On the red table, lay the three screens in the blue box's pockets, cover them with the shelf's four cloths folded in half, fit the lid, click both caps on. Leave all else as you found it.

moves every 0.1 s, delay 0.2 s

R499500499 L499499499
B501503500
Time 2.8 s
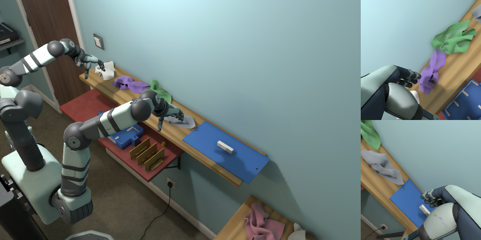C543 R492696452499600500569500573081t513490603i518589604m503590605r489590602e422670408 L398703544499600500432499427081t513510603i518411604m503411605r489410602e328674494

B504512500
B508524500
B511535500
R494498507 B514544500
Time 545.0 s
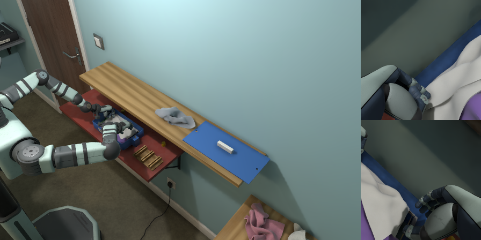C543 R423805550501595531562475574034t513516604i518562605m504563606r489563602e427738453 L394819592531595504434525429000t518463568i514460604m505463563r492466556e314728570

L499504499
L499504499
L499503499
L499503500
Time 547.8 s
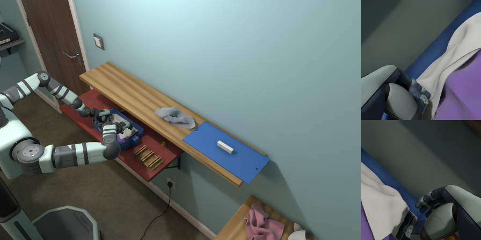C543 R423805550501595531562475574034t513516604i518562605m504563606r489563602e427738453 L390824588525596510433524430000t518463568i514460604m505463563r492466556e315730569

L495499496
L495499496
L495499496
L495499496
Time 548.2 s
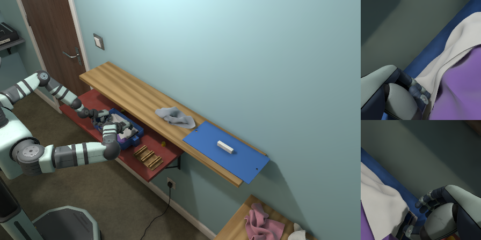C543 R423805550501595531562475574034t513516604i518562605m504563606r489563602e427738453 L388824586524597511434524429000t518463568i514459604m505463563r492466556e315729569

L496500496
L496500497
L497500497
L498499498
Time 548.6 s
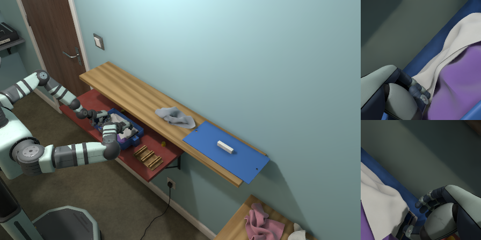C543 R423805550501595531562475574034t513516604i518562605m504563606r489563602e427738453 L387824585524596511434524429000t518463568i514459604m505463563r492466556e314729570

hold
L499499499
hold
hold
hold
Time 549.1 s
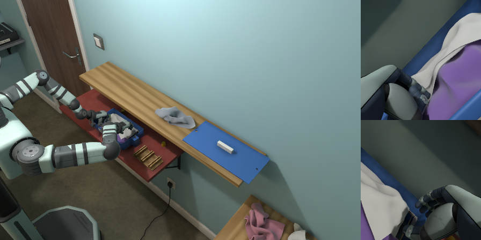C543 R423805550501595531562475574034t513516604i518562605m504563606r489563602e427738453 L386824584524597511434524429000t518463568i514459604m505463563r492466556e314728570

L499498499
L499496499
L499494500499500501500
L499491500
L499488500499500501500
L500486500498500501500
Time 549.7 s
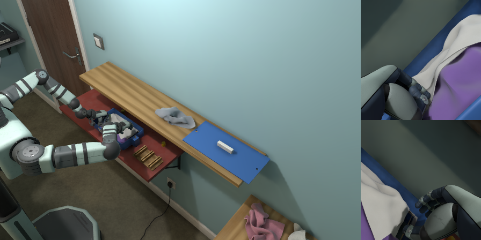C543 R423805550501595531562475574034t513516604i518562605m504563606r489563602e427738453 L386823584523597510433523429000t518463568i514459604m505463563r492466556e313727570

L501485502498500501500
L501486503499500501500
L502486503
L503486503
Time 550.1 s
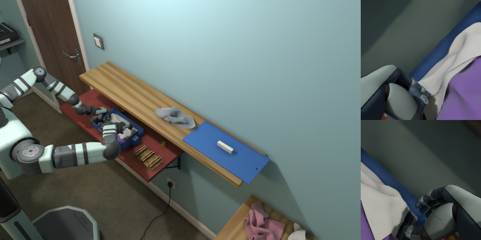C543 R423805550501595531562475574034t513516604i518562605m504563606r489563602e427738453 L386817585522597508433521429000t518463568i514459604m505463563r492466556e312723570

L503486504
L503486504
L502489504
L501491503
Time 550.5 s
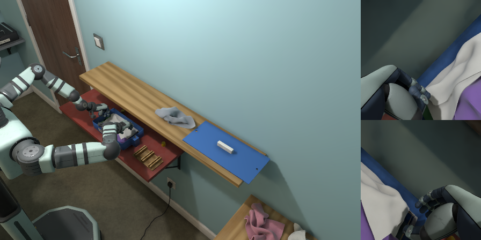C543 R423805550501595531562475574034t513516604i518562605m504563606r489563602e427738453 L388811587521597508433520428000t518463568i514459604m505463563r492466556e311719570

L500493501
L500496500
L500498500
hold
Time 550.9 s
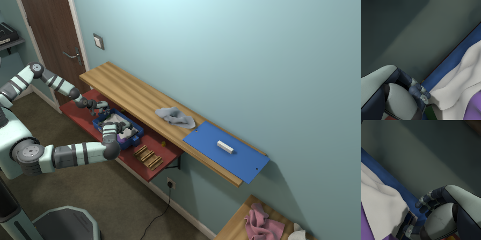C543 R423805550501595531562475574034t513516604i518562605m504563606r489563602e427738453 L388808588521597508433520428000t518463568i514459604m505463563r492466556e310717570

hold
Li500502500
Lt499500506i499495502
Lt498507524i498478504
Lt496528535i498463502
Lt496543529i500463499
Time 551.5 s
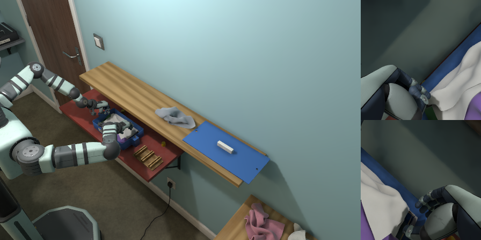C543 R423805550501595531562475574034t513516604i518562605m504563606r489563602e427738453 L389808588521597508433520428000t518463569i514459605m505463563r492466556e311717570

Lt497539513i500471495
Lt498525500
hold
hold
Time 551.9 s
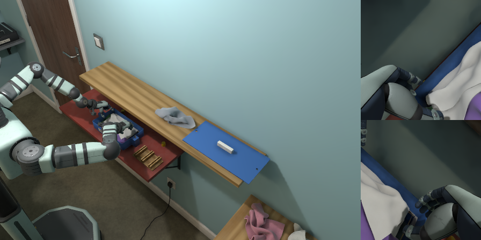C543 R423805550501595531562475574034t513516604i518562605m504563606r489563602e427738453 L389808588521597508433520429047t513500606i513419606m505463563r492466556e311717570

hold
hold
hold
hold
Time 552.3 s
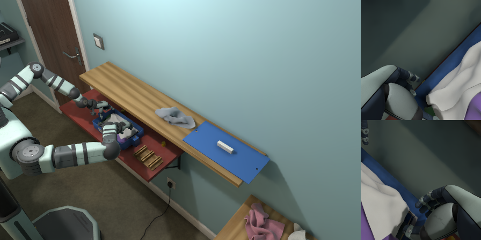C543 R423805550501595531562475574034t513516604i518562605m504563606r489563602e427738453 L389808588521597508433520429059t512510603i513415605m505463563r492466556e311717570

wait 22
Lt500498501i500501500
Lt500492501i500504500
Lt500491501i500504500
L499500500500500501500i500501499
L500501501499500501500t500495500i500498499
L501502501499500501500t500495500i500497498
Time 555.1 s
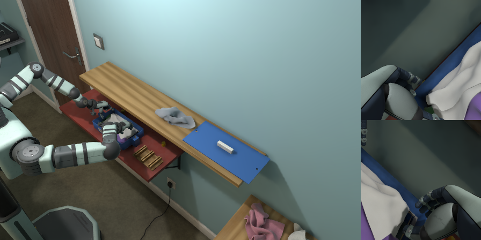C543 R423805550501595531562475574034t513516604i518562605m504563606r489563602e427738453 L389808588521597508433520428047t512502604i513422607m505463563r492466556e311717570

L501504501499500502500t500494500i500497498
L500505501499500502500t500495500i500492498
L501504502498500502500t500495500
L501504502498500502500t500496500
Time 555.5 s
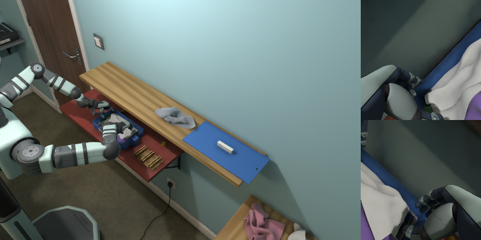C543 R423805550501595531562475574034t513516604i518562605m504563606r489563602e427738453 L389809589519598506433517428041t512496604i513422607m505463563r492466556e312717570

L501504502499500502500t500496500
L501505502499500502500t500496500
L501505502499500502500
L500505502499500502500t500497500
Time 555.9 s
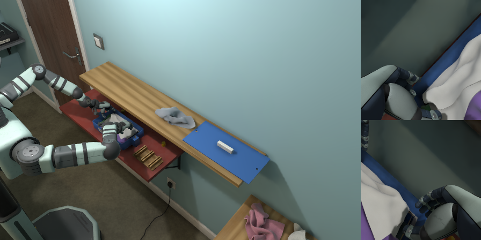C543 R423805550501595531562475574034t513516604i518562605m504563606r489563602e427738453 L390812590516599504432514428040t512492604i513416605m505463563r492466556e313719569

L500505502499500502500
L501505502t500498500
L501505501t500498500
L500505501t500498500
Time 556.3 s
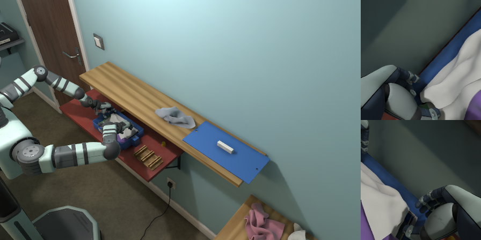C543 R423805550501595531562475574034t513516604i518562605m504563606r489563602e427738453 L390814591513599502432510428037t512489604i513416605m505463563r492466556e315721569

L500505501t500498500
L500505501
L501504501
L501504501
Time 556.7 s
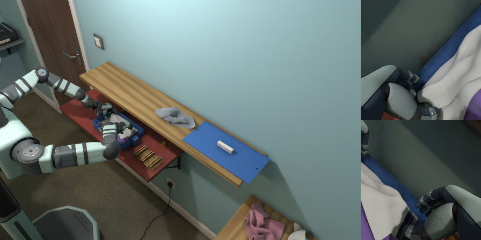C543 R423805550501595531562475574034t513516604i518562605m504563606r489563602e427738453 L391817592512599502432510428035t512487604i513416605m505463563r492466556e316723568

L500504501t500499500
L499503501
L499502500
Lt500499500
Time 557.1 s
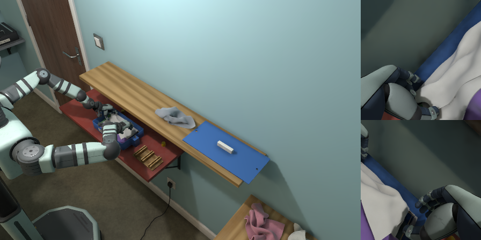C543 R423805550501595531562475574034t513516604i518562605m504563606r489563602e427738453 L392819593513599502432510428034t512486604i513416605m505463563r492466556e317725568

hold
L500499500
Lt500499500
hold
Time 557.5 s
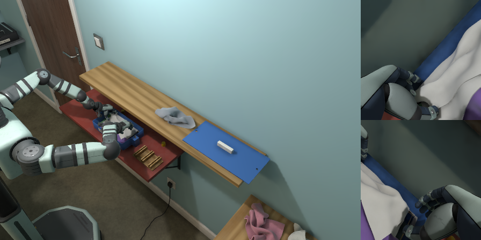C543 R423805550501595531562475574034t513516604i518562605m504563606r489563602e427738453 L392820593513599502432510428033t512485604i513416605m505463563r492466556e317725568

hold
Lt501499500
hold
Lt500499500
Lt500501500i500502501
Lt500490498i500513502m500500498r500500498
Lt500501500i500502500m501500500r500500499
Lt500499500i500500499r500500501
Lt500501501i500498498m500500501r500500501
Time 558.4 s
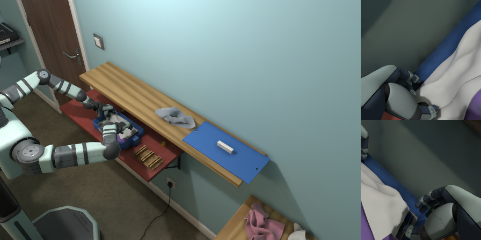C543 R423805550501595531562475574034t513516604i518562605m504563606r489563602e427738453 L392820593513599502432510428029t513482604i513420606m505463562r492466555e317725568

L499500499i500502499
L499501499t500498500i500504500
L499502499499500500500t500497500i500506500
L499502499
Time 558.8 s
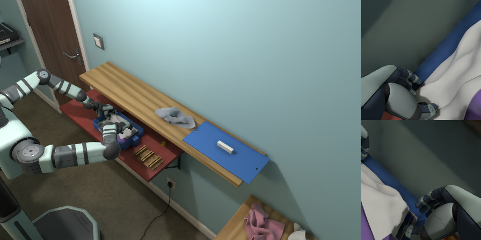C543 R423805550501595531562475574034t513516604i518562605m504563606r489563602e427738453 L392820593513599502432510428026t513481604i513422605m505463562r492466556e317725568

L499502499500500500500i500505500
L499502499t500498500i500505500
L499502499t500497500i500505500e499506500
L499502500i500505500
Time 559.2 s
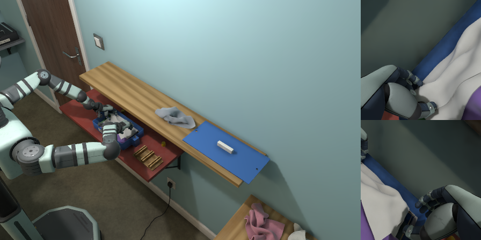C543 R423805550501595531562475574034t513516604i518562605m504563606r489563602e427738453 L392821593512599501432510428020t513478604i513428605m505463562r492466556e318726568

L499502500t500497500i500505500
L499502499t500497500i500505500
L499503499i500505500
L499503499t500497500i500505500
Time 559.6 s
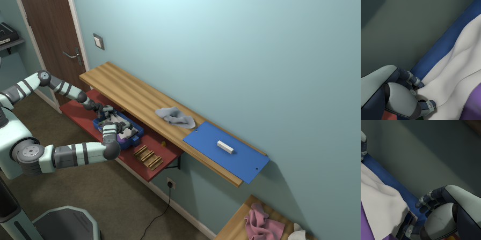C543 R423805550501595531562475574034t513516604i518562605m504563606r489563602e427738453 L392822593512599502432510428014t513476604i513434605m505463562r492466556e317728568

L499503499t500497500i500505500
L499502499t500496500i500505500
L499502499i500505500
L499502500i500505500
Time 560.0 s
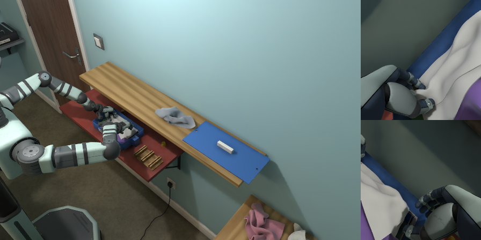C543 R423805550501595531562475574034t513516604i518562605m504563606r489563602e427738453 L392824593512599501432510428008t513472605i513440605m505463562r492466556e318729568

L499503500i500505500
L499499499t499499500i500506500
Li500506500
L499500500i500507500
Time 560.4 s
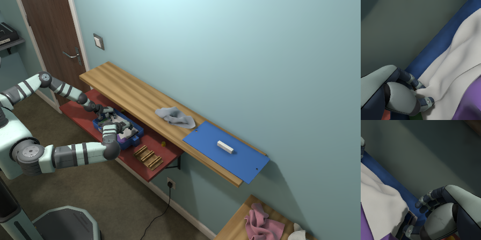C543 R423805550501595531562475574034t513516604i518562605m504563606r489563602e427738453 L392825593513599502432510428003t513470605i513445606m505463562r492466556e318730568

Lt501487495i502513495m500500499r500500499
Lt503475489i505524488m500500497r500500497
Lt504468484i506529483
Lt504472485i506527485m500500497
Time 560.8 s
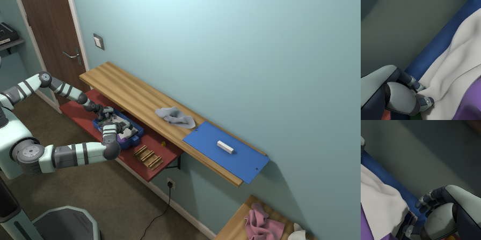C543 R423805550501595531562475574034t513516604i518562605m504563606r489563602e427738453 L392825593512599502432510428000t513468604i513452606m505463562r492466555e318730568

L498499500t503477489i505523489m500500497r500500498
L496500499t502481491i504519491r500500498
L495500497t501486494i502514494m500500497r500500498
L495500497t501490496i502510496r500500498
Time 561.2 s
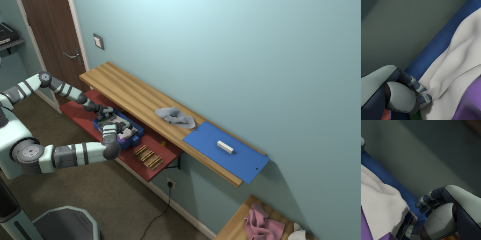C543 R423805550501595531562475574034t513516604i518562605m504563606r489563602e427738453 L392824593512599502432510428000t513465604i513453605m505463559r492466552e318730568

L495501497t500493498i501507498m500500498r500500498
L495501497t500496499i501505498m500500498r500499498
L495500496t500497499i500504499
L495501496t500498500i500503499m500501500r500499500
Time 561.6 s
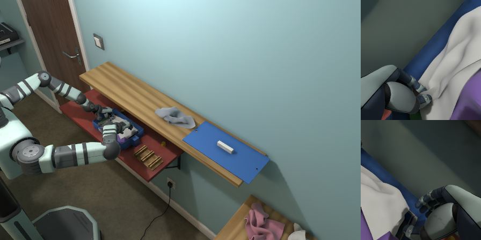C543 R423805550501595531562475574034t513516604i518562605m504563606r489563602e427738453 L390825592513599502432510428000t513465604i513452605m505463556r492466550e317729568

L495501497t500499500m500501502r500500502
L495501497i500502499m500501503r500500503
L496501496m500500503
Lt500501500m500500503r500501502
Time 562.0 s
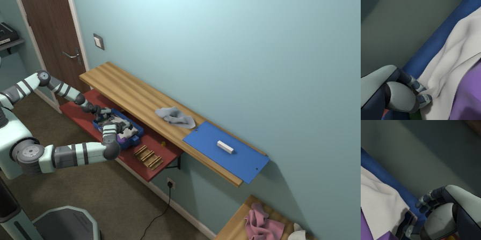C543 R423805550501595531562475574034t513516604i518562605m504563606r489563602e427738453 L388825591513599502432510428000t513465604i513451606m505463556r492465549e316728569

Lr500501502
Lm500500502
hold
Lt500498500i501505499
L500500500t500497499m500500499r500500499
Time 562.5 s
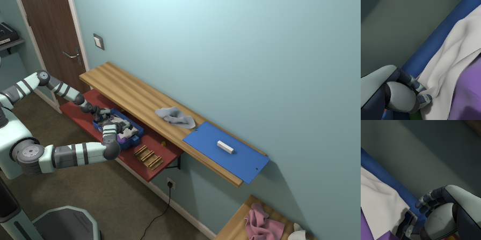C543 R423805550501595531562475574034t513516604i518562605m504563606r489563602e427738453 L388825590512599502432510427000t513465604i513450605m505464560r492466553e315728569

L502501502t500498499m500500498r500499499
L503501502t500499499i500504499
L503500502t500499500i500503499
L503500502t500499500
L504500503i500501500m500500501r500501501
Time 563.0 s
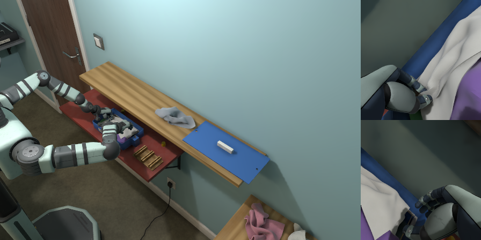C543 R423805550501595531562475574034t513516604i518562605m504563606r489563602e427738453 L388825591512599502432510428000t513466604i513452605m505464558r492465552e316728569

L504500503t500499500
L503500502m500500502
L503500502r500500501
L503500502
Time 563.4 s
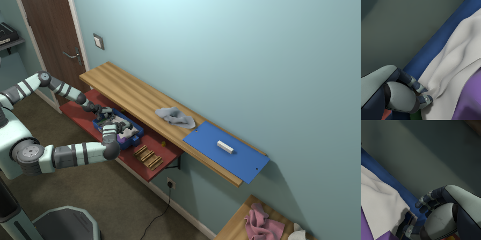C543 R423805550501595531562475574034t513516604i518562605m504563606r489563602e427738453 L390825592512599502432510428000t513466604i513452606m505464559r492466553e317729568

L504500502m500500501r500500501
L503500502
hold
L500500500
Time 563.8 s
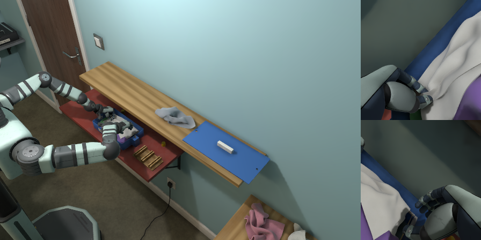C543 R423805550501595531562475574034t513516604i518562605m504563606r489563602e427738453 L392825594512599502432510428000t513466605i513452606m505464561r492466554e318730567

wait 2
Lt501494498i501505498
Lt502484494i503515494m500500499r500500499
Lt503474487i505525487m500500497r500500498
Lt504469482i506530482
L500499499m500500497r500500498
Lm500500497r500500498
Lr500500498
L499498500m500500497r500500498
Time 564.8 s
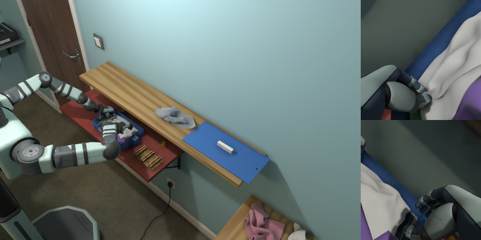C543 R423805550501595531562475574034t513516604i518562605m504563606r489563602e427738453 L392825594512599502432510428000t513464604i514454605m505464558r492466552e318730567

Lr500500498
L499498499m500500498r500499498
L499498499m500499498
Lr500499499
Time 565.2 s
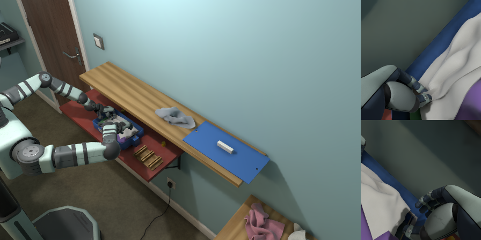C543 R423805550501595531562475574034t513516604i518562605m504563606r489563602e427738453 L392825594512599502432510428000t513464604i514454605m505463555r492466550e318730567

Lr500499499
hold
Lr500499499
hold
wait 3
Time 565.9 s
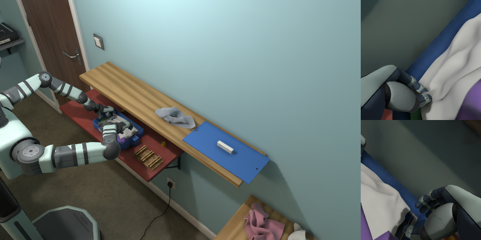C543 R423805550501595531562475574034t513516604i518562605m504563606r489563602e427738453 L392824594512599502432510428000t513464604i514454605m505462553r492464547e318729567

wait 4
L499498499
hold
L499497499
L498496499
L498494499
L498494499
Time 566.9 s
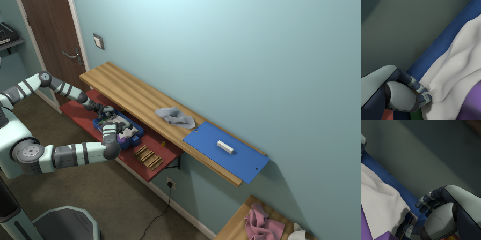C543 R423805550501595531562475574034t513516604i518562605m504563606r489563602e427738453 L392823594512599502432510428000t513464604i514454605m505462553r492464547e318729567

L498494498
L497494498
L497495498
L496496497
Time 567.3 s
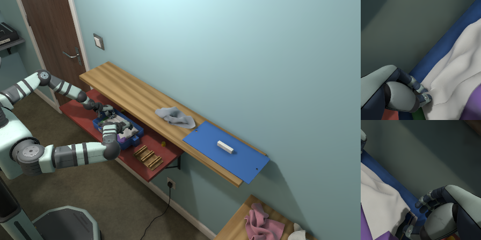C543 R423805550501595531562475574034t513516604i518562605m504563606r489563602e427738453 L391821593513599502432510428000t513464604i514454605m505462553r492464547e317727568

L495497497t505469482
L495498497
L495498496
L496498496
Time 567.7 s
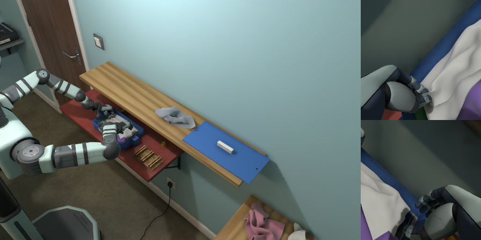C543 R423805550500595531562475574034t513516604i518562605m504563606r489563602e427738453 L390820592512599501432510427000t512464604i514454605m505462553r492464547e316725568

L497499498
L498499498
hold
hold
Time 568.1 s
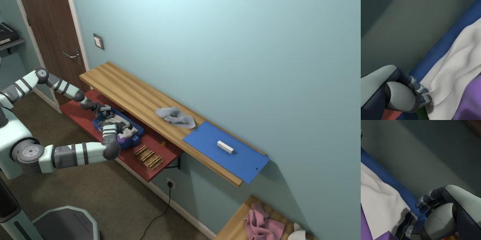C543 R423805550501595531562475574034t513516604i518562605m504563606r489563602e427738453 L389820591512599502432510428000t512464604i514454605m505462553r492464547e315724569

hold
hold
hold
L499500500
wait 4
